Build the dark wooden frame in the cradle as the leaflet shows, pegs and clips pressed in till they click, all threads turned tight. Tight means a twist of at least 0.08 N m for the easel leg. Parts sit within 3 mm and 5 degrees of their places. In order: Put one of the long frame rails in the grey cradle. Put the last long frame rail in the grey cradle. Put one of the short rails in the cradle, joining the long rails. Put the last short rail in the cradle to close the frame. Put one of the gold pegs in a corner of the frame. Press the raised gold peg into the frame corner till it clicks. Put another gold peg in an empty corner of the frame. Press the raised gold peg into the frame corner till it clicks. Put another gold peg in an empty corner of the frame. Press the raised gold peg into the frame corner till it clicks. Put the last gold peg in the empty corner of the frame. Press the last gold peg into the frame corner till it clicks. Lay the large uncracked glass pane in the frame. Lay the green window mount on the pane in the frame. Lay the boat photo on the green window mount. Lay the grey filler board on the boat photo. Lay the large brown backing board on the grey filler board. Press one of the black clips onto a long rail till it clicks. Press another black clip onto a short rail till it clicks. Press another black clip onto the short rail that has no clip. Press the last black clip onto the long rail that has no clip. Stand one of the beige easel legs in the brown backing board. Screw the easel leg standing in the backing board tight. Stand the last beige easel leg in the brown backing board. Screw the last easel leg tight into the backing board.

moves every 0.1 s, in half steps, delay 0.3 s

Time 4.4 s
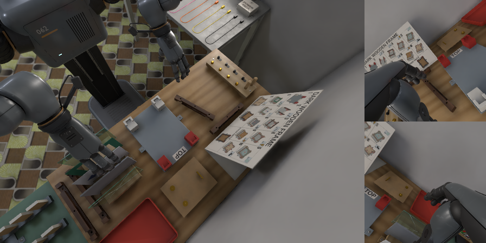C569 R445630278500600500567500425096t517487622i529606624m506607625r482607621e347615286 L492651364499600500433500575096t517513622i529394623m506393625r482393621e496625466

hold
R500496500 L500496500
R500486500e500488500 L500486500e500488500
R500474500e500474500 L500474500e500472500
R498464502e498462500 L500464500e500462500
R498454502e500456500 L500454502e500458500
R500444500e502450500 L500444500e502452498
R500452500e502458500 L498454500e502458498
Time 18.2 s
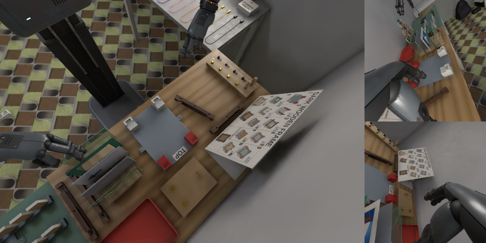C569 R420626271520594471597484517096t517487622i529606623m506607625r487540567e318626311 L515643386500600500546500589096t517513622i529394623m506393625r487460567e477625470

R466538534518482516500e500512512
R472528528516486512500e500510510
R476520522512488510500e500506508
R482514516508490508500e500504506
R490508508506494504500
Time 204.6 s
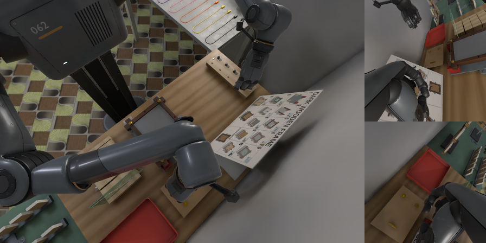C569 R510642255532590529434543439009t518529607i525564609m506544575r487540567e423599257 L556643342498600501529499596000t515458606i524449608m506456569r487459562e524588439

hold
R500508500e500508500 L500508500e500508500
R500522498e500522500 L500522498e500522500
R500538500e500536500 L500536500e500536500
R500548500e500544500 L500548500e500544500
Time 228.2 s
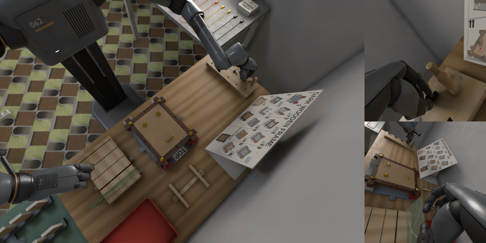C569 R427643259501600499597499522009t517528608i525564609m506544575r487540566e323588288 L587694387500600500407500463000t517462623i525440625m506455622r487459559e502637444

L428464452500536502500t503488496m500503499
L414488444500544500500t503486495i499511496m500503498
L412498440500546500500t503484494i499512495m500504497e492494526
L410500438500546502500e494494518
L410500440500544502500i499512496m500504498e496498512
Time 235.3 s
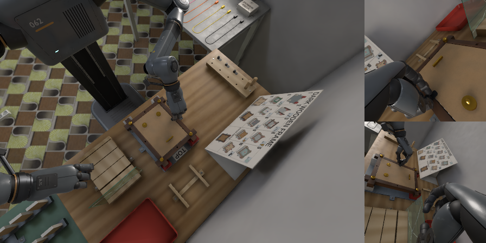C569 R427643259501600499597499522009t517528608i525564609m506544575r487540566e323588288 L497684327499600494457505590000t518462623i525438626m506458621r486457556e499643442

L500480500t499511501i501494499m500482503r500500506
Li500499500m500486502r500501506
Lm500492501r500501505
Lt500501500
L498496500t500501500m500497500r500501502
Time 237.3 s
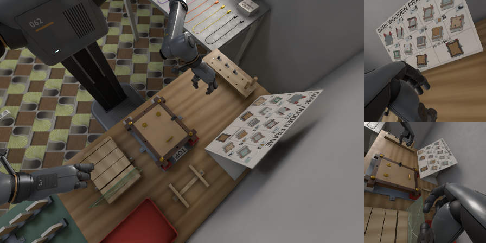C569 R427643259501600499597499522009t517528608i525564609m506544575r487540566e323588288 L530674357501600497406502534039t517481624i526425625m506425624r487460566e498634457

L574518566502448502500e500506496
L576518566502448500500e500508492
L576516566502448500500e502508486
L574516566500448502500e506508482
L572516566500450502500e508508478
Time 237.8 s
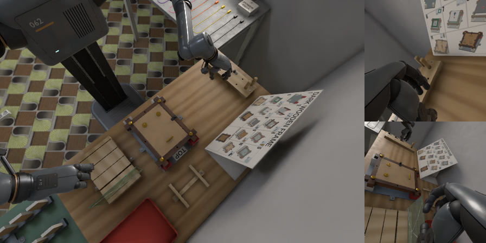C569 R427643259501600499597499522009t517528608i525564609m506544575r487540566e323588288 L550679376501600499401500484039t517481624i526425625m506425624r487460566e497634459

L566516560502454500500e508506474
L556514550502462500500
L536518532502474500500
L518520516500486500500
L506514506
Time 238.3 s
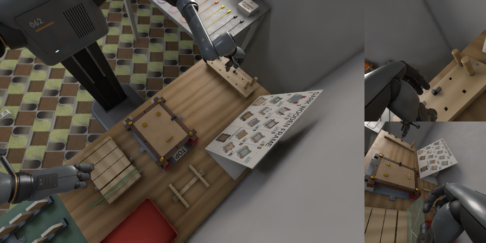C569 R427643259501600499597499522009t517528608i525564609m506544575r487540566e323587288 L570683394499600500420499440039t517481624i526425625m506425624r487460566e498636453

L502504502
hold
hold
L502514496502500498500t500494500i499506500m500505500
L506526494502498498500
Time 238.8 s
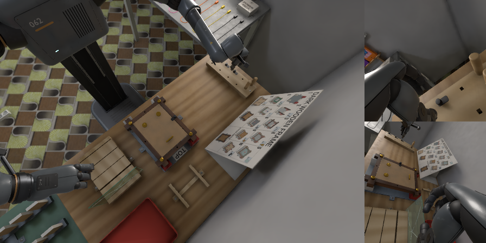C569 R427643259501600499597499522009t517528608i525564609m506544575r487540566e323587288 L576687399499600500428499431039t517481624i526425625m506425624r487460566e499638450

L506530494500498498500i499506500m500505500
L504528494t500496500i499507500m500505500
L502522498500500498500t500496500i499507500m500505500
L500514500t500496500i499507499m500505500
L500508500t500496500i499507499m500505500
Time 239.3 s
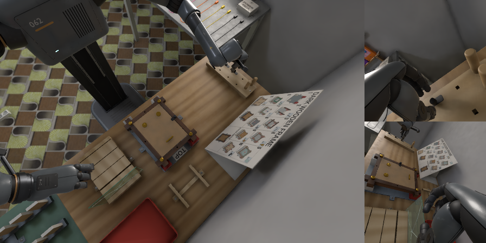C569 R427643259501600499597499522009t517528608i525564609m506544575r487540566e323587288 L577692398500600500429500430028t517475624i525431625m506431624r487460566e499640448

L500506500t500496500i499506500m500505500
Lt500495500m500505500
Lt500495500i500505500m500505500
Lt500495500i499506500m500505500
Lt500499500i500502500m500505500
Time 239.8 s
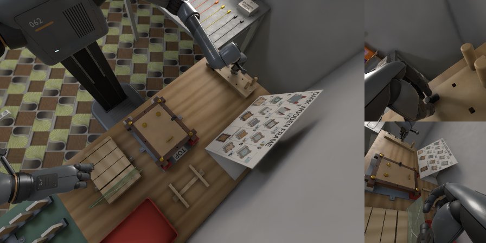C569 R427643259501600499597499522009t517528608i525564609m506544575r487540566e323587288 L577696397501600500429501430013t517470624i525442625m506438625r487460566e498641447

Li500501499m500505500
Lm500505500
Lt501493498i499507498m500501499
Lt501486496i499510498m500502498r500499498
L500496500t502484495i499511497m500503497r500500497
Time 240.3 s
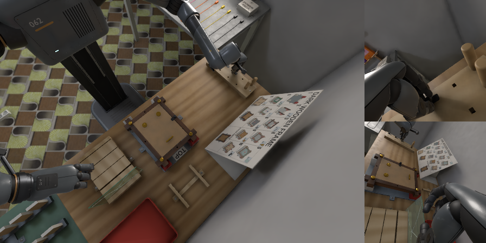C569 R427643259501600499597499522009t517528608i525564609m506544575r487540566e323587288 L577695397501600500429501430007t517468624i524443625m506445625r487460566e498641447

L500474500
L498448500500502500500t502487496m500505497r500500497
L490424490500512500500r500500497e510472518
L480416476500522502500e510466522
L468438454500538502500t503486496r500500497
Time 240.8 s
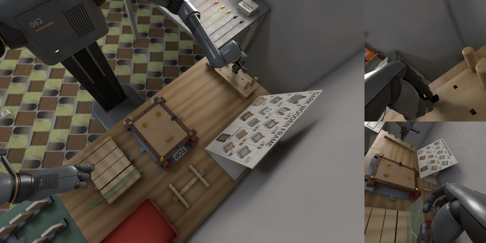C569 R427643259501600499597499522009t517528608i525564609m506544575r487540566e323587288 L577692397501600500429501430003t516465623i524445626m506446624r487460564e498640447

L456468438500554500500t503484495i499511496m500505498
L450486430500560500500t503486495i499510496r500499497
L450490430500560500500
L450492430500558500500t503484495i499511496r500499498
L450494430500558502500t503482494i499512495m500506497r500499499e502488508
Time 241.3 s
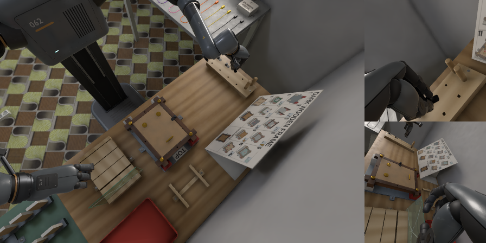C569 R427643259501600499597499522009t517528608i525564609m506544575r487540566e323588288 L569677386501600501409501458003t516465623i524445626m506446624r487460559e500634453

L450492430500560502500t503484495i499511496m500505497r500499499
L452490432500560500500t503483494i499513495m500506497r500499499
L450492430498560500500t503482494
L450492430498558500500
L450492430500558502500
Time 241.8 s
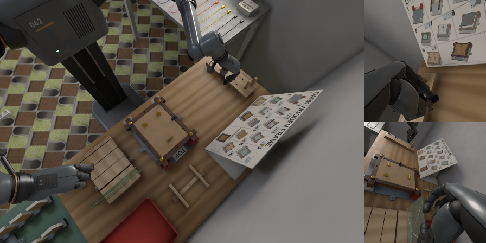C569 R427643259501600499597499522009t517528608i525564609m506544575r487540566e323588288 L555674367501600501401500514003t516465623i524445626m506446624r487458557e500632455

L450490430500560502500
L452490430500560500500
L452492430500560500500
L450492430500558500500
L450490430500558500500
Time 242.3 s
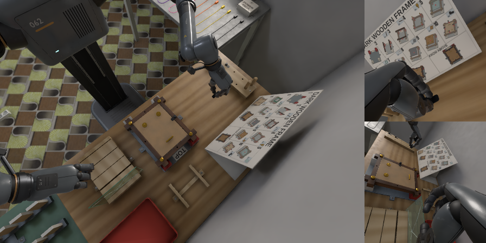C569 R427643259501600499597499522009t517528608i525564609m506544575r487540566e323588288 L541672347501600501424500565003t516465623i524445626m506446624r486457556e501631452

L450492430500560502500
L450492430500560502500
L450490430500560500500
L450490430500560500500
L450492430500558500500
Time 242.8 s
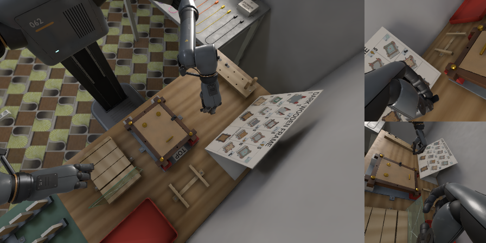C569 R427643259501600499597499522009t517528608i525564609m506544575r487540566e323588288 L528670328500600501471499596003t516464623i524445626m506446624r486457556e505631440

L450492430500558500500
L450492432500560500500
L450490430500560500500
L450494432500560500500
L450500434500556498500
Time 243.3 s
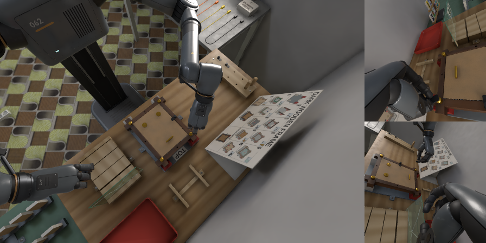C569 R427643259501600499597499522009t517528608i525564609m506544575r487540566e323588288 L514668309500600501526499596003t516464623i524445626m506446624r486457556e507631420

L460526448500544498500
L474550466500530500500
L490552484500516500500
L500540496
L502524502t503485495i499512495m500505497
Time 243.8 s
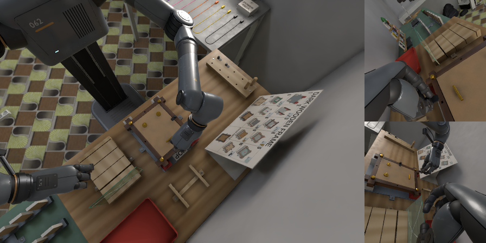C569 R426643259501600499597499522009t517528608i525564609m506544575r487540566e323588288 L502671292500600501569499573003t516464623i524445626m506446624r486457556e501627393

Lt503488496i499511496m500504498
hold
L500498500t503487496
hold
L498502504496496502500
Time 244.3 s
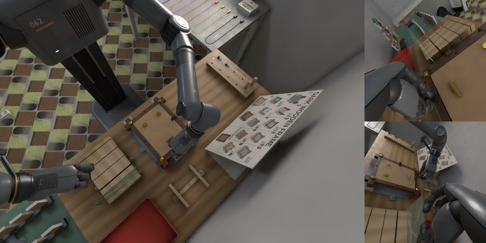C569 R427643259501600499597499522009t517528608i525564609m506544575r487540566e323588288 L502678291500600501572499570003t516465623i524445626m506446624r486457556e498630389

L496506506492492506500e510510526
L494508508492492508500
L496508508494492506500
L496510504494494504500
L498510502496496504500
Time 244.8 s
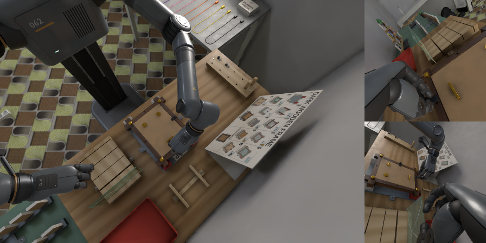C569 R427643259501600499597499522009t517528608i525564609m506544575r487540566e323588288 L501679291498600497569504572003t517465623i524445626m506446624r486457556e499631392

L498512502498498502500
L500512502
L500512502
L500514500t503485495
Lt503483494i499513495m500505497
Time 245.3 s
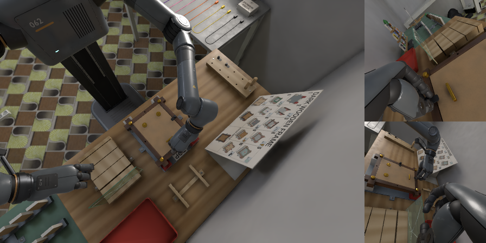C569 R427643259501600499597499522009t517528608i525564609m506544575r487540566e323588288 L500682292495600493566509575003t517465623i524445626m506446624r486457556e499634396

L502502498500500500500t503482494
L502502500m500506498
Li499514495
hold
hold
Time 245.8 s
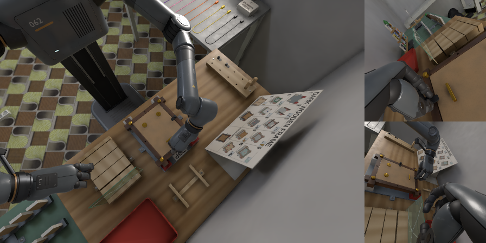C569 R427643259501600499597499522009t517528608i525564609m506544575r487540566e323588288 L500682292495600492566509575003t517464623i524445626m506446623r486457556e499634396

hold
hold
L502504500502500500500
hold
L504504502
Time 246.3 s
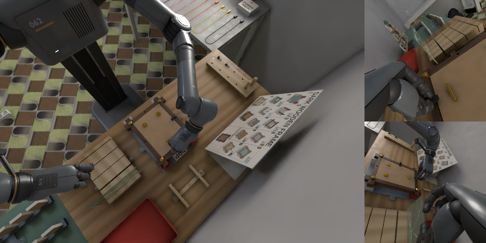C569 R427643259501600499597499522009t517528608i525564609m506544575r487540566e323588288 L500681292495600492566509575002t517465623i524445626m506447624r486457556e499634397

L504506504
L502506504
L498506504
hold
L496506502
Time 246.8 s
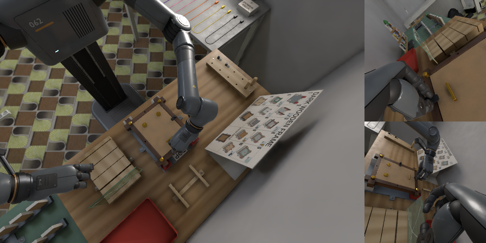C569 R426643259501600499597499522009t517528608i525564609m506544575r487540566e323588288 L500681292495600492566509575002t517465623i524445626m506446624r486457556e499634397

L498500496t502486496i499512495m500504498
L500500494t502488496i499511495m500503498
L502500496t502487496i499511496
L506498498i499510496
L506498502
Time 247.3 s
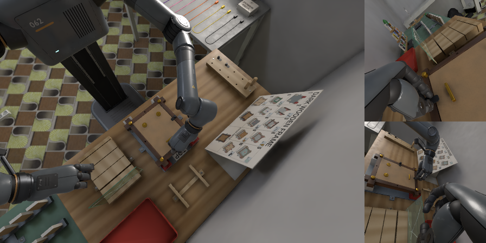C569 R427643259501600499597499522009t517528608i525564609m506544575r487540566e323588288 L500682292495600493566509575003t516465624i524445626m506446624r486457556e499635397

L504500506
L502502504
L498502500
L498506500
L498510500
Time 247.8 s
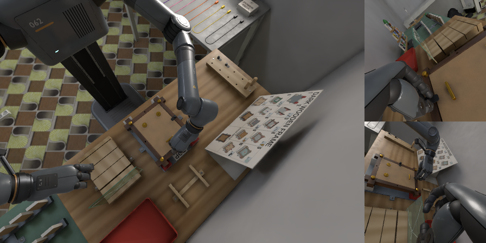C569 R427643259501600499597499522009t517528608i525564609m506544575r487540566e323588288 L500682292495600493566509575003t516465624i524445625m506446624r486457556e499635397

L498508500
L500504500
Lt503486495i499511496
hold
Lt503487496
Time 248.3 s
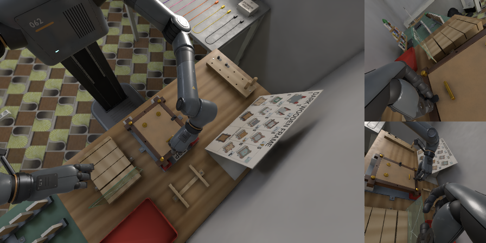C569 R427643259501600499597499522009t517528608i525564609m506544575r487540566e323588288 L500684292495600493566509575003t516465624i524445625m506446624r486457556e499635396

Lt504479492i499515493m500507496r500500501
Lt505469486i498521490m500512493
L500504500t506464482i498523489m500514492
Lt505471487i498519491m500511494r500500499
L500502502t506470487i498520491m500512494
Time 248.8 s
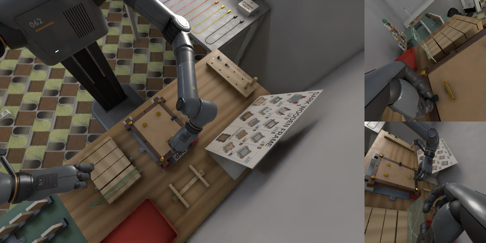C569 R427643259501600499597499522009t517528608i525564609m506544575r487540566e323588288 L500684292495600493566509575002t516465623i524445625m506446624r486457557e499635396

Lt507467484i498522490m500514492
Lt507464481i498524488m500516491
Lt507462479i498525487m500517490
hold
L500506500t508463480
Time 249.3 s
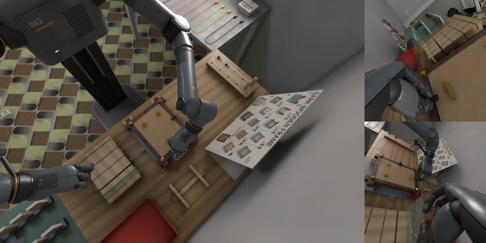C569 R427643259501600499597499522009t517528608i525564609m506544575r487540566e323588288 L500684292495600493566509575001t516463623i524445625m506446624r486457556e499635396

L500510500
L500514500
L500520500
L500524500
L500528502
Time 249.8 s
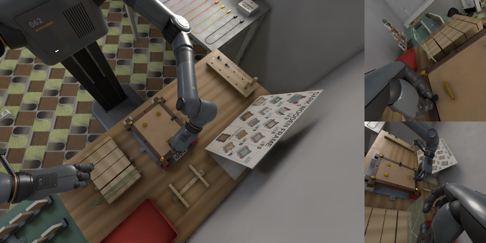C569 R427643259501600499597499522009t517528608i525564609m506544575r487540566e323588288 L500684292495600492566509575001t516463623i524446625m506446624r486457556e499635396

L500532502t506462479i498523489m500517490
L500536502
L502504496500500500500
L500504498502500502500
L500506498
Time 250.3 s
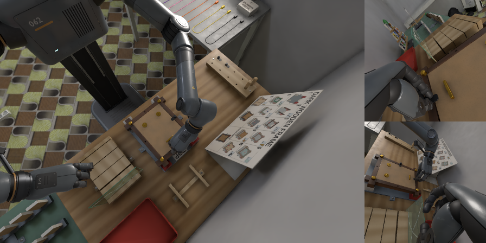C569 R426642260501600499597499522009t517528608i525564609m506544575r487540566e323588288 L500684292496600491566510575001t516463623i524446625m506446624r486457556e499636396

hold
hold
hold
L498504500502498500500t505469485i498520491m500514492
L498502500502496500500t502487496i499508497m500506497
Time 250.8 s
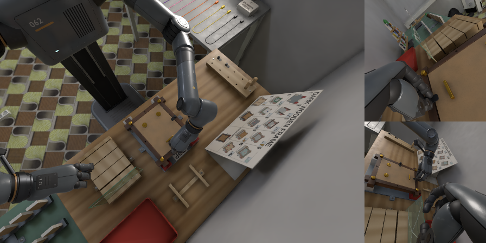C569 R427643259501600499597499522009t517528608i525564609m506544575r487540566e323588288 L500684292495600492565510575001t516463623i524445625m506446624r486457556e499636397

L498500500502500500500t500501500i500499500m500499500
Lt500501500
L498496500t500501500i500498500m500498500
L498490500500502500500t500501500i500498500m500498500
L500478500t500504500i501494500m500495500r500500501
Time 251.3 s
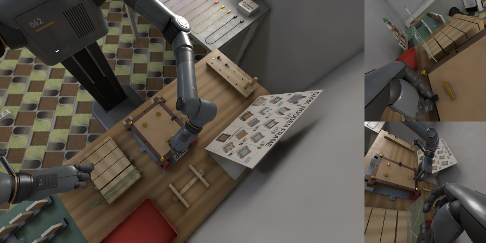C569 R427643259501600499597499522009t517528608i525564609m506544575r487540566e323588288 L500684292495600493565509576004t516465623i524444626m506445624r486457556e499636397

L500468500t501510500i501488499m500488500r500501505
L500478500i501490499m500489500
Lt501505500m500493500r500501505
L500500500r500501505
Lr500501505
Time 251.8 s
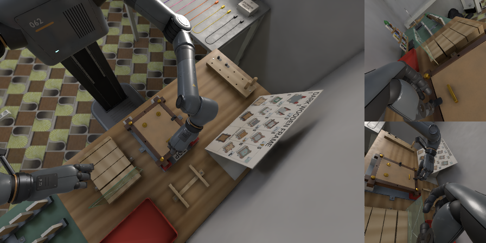C569 R427643259501600499597499522009t517528608i525564609m506544575r487540566e323588288 L500679292495600493566509575020t516472623i525435625m506436624r487458559e500634397

L500496500t500502500i500498500m500498500r500501504
L500476502t500506500i501494500m500493500
L502454506
L516448528
L532456554502502500500
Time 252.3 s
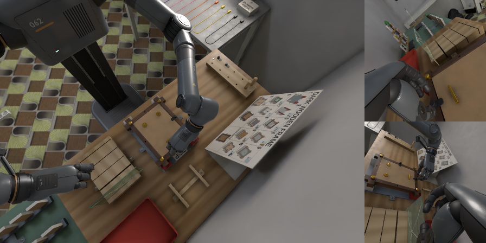C569 R427643259501600499597499522009t517528608i525564609m506544575r487540566e323588288 L500678292495600493566509575028t517475623i526430625m506431624r487460566e500634397

L544480576
L552502586502504502500
L552514590e516498572
L552514590502504500500e514494572
L554516592e508496570
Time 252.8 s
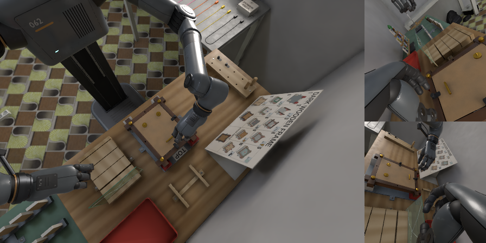C569 R427643259501600499597499522009t517528608i525564609m506544575r487540566e323588288 L507669305496600493566508574039t516480623i526425625m506425624r487460566e504631406

L554516592502504500500e504496566
L554514592502504500500e502492560
L554516592e502490556
L552516590502502500500
L552516590504504500500
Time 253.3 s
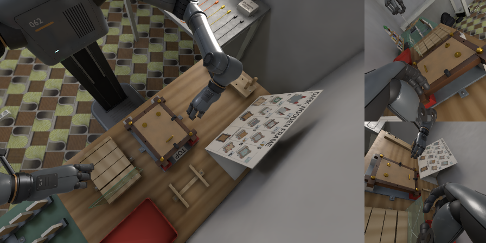C569 R427643259501600499597499522009t517528608i525564609m506544575r487540566e323587288 L522672330496600494569507572039t516480623i526425625m506425624r487460566e507630426

L554514590504504500500
L552514590502504500500
L552514592502504498500
L552514592
L552514590502502500500
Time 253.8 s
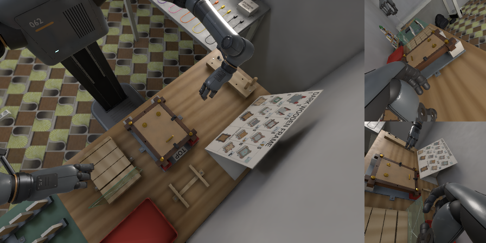C569 R427643259501600499597499522009t517528608i525564609m506544575r487540566e323588288 L536676355496600496571506570039t516480623i526425625m506425624r487460566e506628440

L552516590504504500500
L552516590504504500500e498488512
L552514590502504498500e504482508
L552514590502504498500e502488502
L550514590
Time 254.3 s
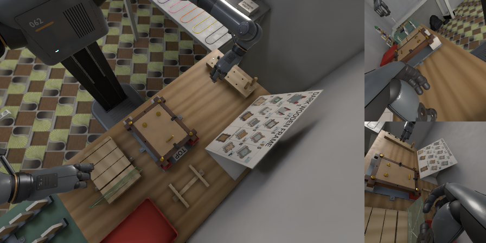C569 R427643259501600499597499522009t517528608i525564609m506544575r487540566e323588288 L550680380496600498574504567039t516480623i526425625m506425624r487460566e505625448

L546514582504502500500
L540514570504504500500
L526518546
L514520524
L506512510502500498500
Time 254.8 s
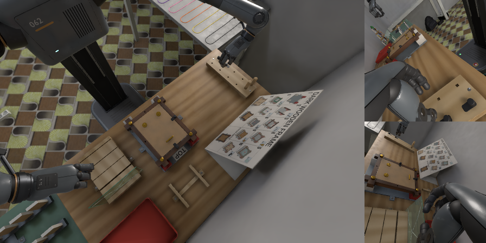C569 R427643259501600499597499522009t517528608i525564609m506544575r487540566e323588288 L564684404497600499575503566039t516480623i526425625m506425624r487460566e506623448

L500504500
hold
hold
L504512498t500496500i500503500m500503500
L506526498500502498500t500494500i500505500m500505500
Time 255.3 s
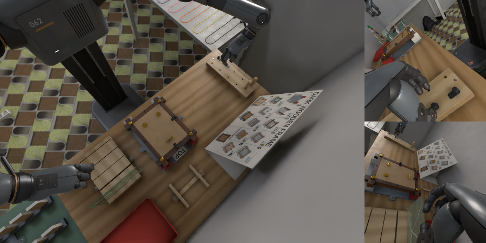C569 R427643259501600499597499522009t517528608i525564609m506544575r487540566e323588288 L566687409497600500576502565039t516480623i526425625m506425624r487460566e507624444

L504530496i500505500
L504526498500500498500t500496500i500505500m500505500
L502518498t500497500i500505500m500505500
L500514500t500497500i500505500m500505500
L500508500t500497500i499505500m500505500
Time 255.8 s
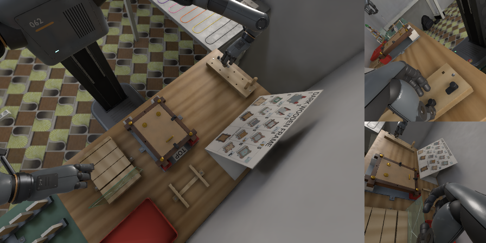C569 R427643259501600499597499522009t517528608i525564609m506544575r487540566e323588288 L567693409498600500577502564029t517475623i526430625m506430624r487460566e507626441

L500504500t500497500i499505500m500505500
L500502500t500496500i499505500m500505500
Lt500496500i499506500m500505500
Lt500496500i499506500m500505500
Lt500496500i499506500m500505500
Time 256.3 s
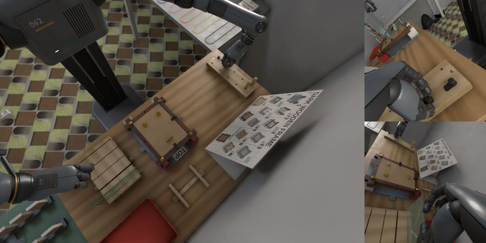C569 R427643259501600499597499522009t517528608i525564609m506544575r487540566e323588288 L568695409499600500576501565017t517471623i525438625m506437625r487460566e507627438

Lt500496500i500503500m500505500
Lt500501500i500501499m500505500
Lt500499500i500504499m500501500
Lt501492498i499507498m500502498r500500499
L500496502t502485495i499509497m500503497r500500497
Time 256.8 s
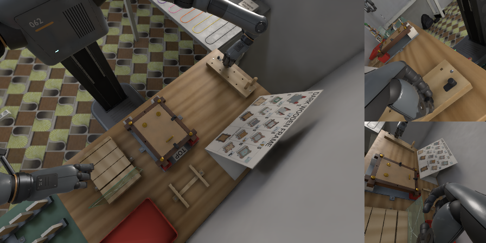C569 R427643259501600499597499522009t517528608i525564609m506544575r487540566e323588288 L568695409499600500576501565007t516467624i524443626m506445625r487460566e507627438

L500476502m500504498
L498450498i499510497m500504498r500500497
L488428490t502488497r500500497
L470418480m500505498r500500497e490466562
L446436460t502487496i499511496r500500497e482468568
